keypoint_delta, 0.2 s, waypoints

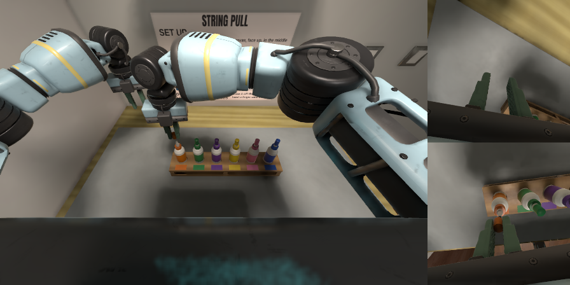R -131 343 318, -1 100 -1, 99 1 10, 14. L -292 337 473, 0 100 1, 97 0 25, 28. Base. Head 0 50. Camera 1407, 0 77 64, 100 0 0

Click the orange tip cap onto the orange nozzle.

R499508498516500501488500499 L501501500499500500499499500 B500500500
